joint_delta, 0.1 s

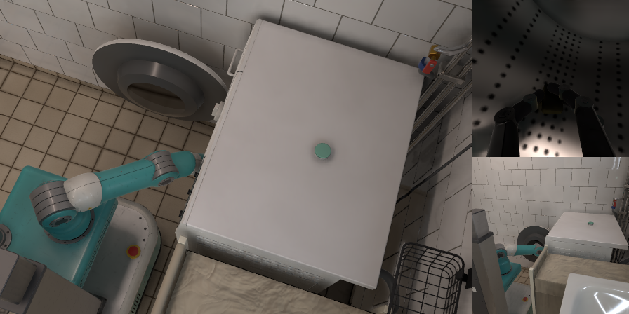R joints 47 96 46 103 -34 12, 392 -510 283, 1 -71 -70, -90 -31 30, 11, tips 0 -14 121, 10 3 123, -10 19 122. Torso joints 176. Camera -184 -498 2067, 36 6 -93, 31 -95 6

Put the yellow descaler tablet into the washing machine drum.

R511526458534532447489t500507497i500501500m500488496
